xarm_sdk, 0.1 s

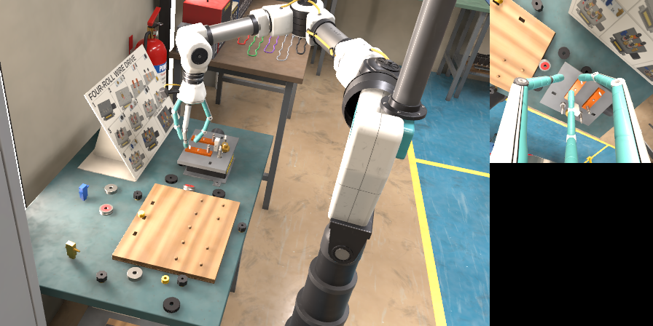R 511 -271 130, 2 -2 -100, 16 -99 2, 35, tips 0 -24 199, 20 12 199, -21 12 199. Camera 85 879 918, 17 -80 -57, -95 -29 12
arm.set_servo_cartesian([510.6, -270.7, 130.0, 178.9, -0.9, 9.4])
arm.set_gripper_position(172)
arm.move_thumb(0.0, -24.3, 199.4)
arm.move_index(20.4, 11.9, 199.3)
arm.move_middle(-21.0, 11.9, 199.4)

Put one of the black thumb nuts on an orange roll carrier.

arm.set_servo_cartesian([537.1, -211.6, 116.3, 179.2, -0.7, 17.4])
arm.set_gripper_position(173)
arm.move_thumb(0.0, -23.9, 199.4)
arm.move_index(20.8, 12.0, 199.4)
arm.move_middle(-20.6, 12.3, 199.5)
